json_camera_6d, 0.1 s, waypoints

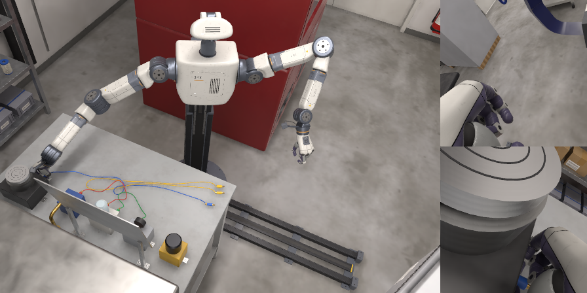R -871 164 1881, -1 78 63, -89 -29 35, 4, tips 16 33 106, 18 59 108, 7 45 63, -10 43 56, -22 42 51. L 375 62 1859, -18 64 75, -36 -75 56, 14, tips 18 -27 107, 17 -68 108, 7 -44 75, -10 -40 66, -22 -39 60. Base. Camera 1681, 9 -62 -78
{"right": {"position": [-0.871, 0.164, 1.881], "rotation": [-0.456, 0.554, -0.697, -0.890, -0.294, 0.348], "gripper": 0.004, "thumb": [0.016, 0.033, 0.106], "index": [0.018, 0.059, 0.108], "middle": [0.007, 0.045, 0.063], "ring": [-0.010, 0.043, 0.056], "little": [-0.022, 0.042, 0.051]}, "left": {"position": [0.375, 0.062, 1.859], "rotation": [-0.918, 0.166, -0.361, -0.355, -0.750, 0.557], "gripper": 0.014, "thumb": [0.018, -0.027, 0.107], "index": [0.017, -0.068, 0.108], "middle": [0.007, -0.044, 0.075], "ring": [-0.010, -0.040, 0.066], "little": [-0.022, -0.039, 0.060]}, "base": [0.000, 0.000, 0.000]}

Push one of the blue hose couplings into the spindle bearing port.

{"right": {"position": [-0.868, 0.158, 1.880], "rotation": [-0.454, 0.550, -0.700, -0.891, -0.292, 0.348], "gripper": 0.017, "thumb": [0.017, 0.024, 0.106], "index": [0.017, 0.069, 0.107], "middle": [0.007, 0.045, 0.069], "ring": [-0.010, 0.042, 0.060], "little": [-0.022, 0.041, 0.054]}, "left": {"position": [0.375, 0.062, 1.859], "rotation": [-0.916, 0.170, -0.363, -0.359, -0.750, 0.556], "gripper": 0.014, "thumb": [0.018, -0.027, 0.107], "index": [0.017, -0.068, 0.108], "middle": [0.007, -0.044, 0.075], "ring": [-0.010, -0.040, 0.065], "little": [-0.021, -0.039, 0.059]}, "base": [0.000, 0.000, 0.001]}
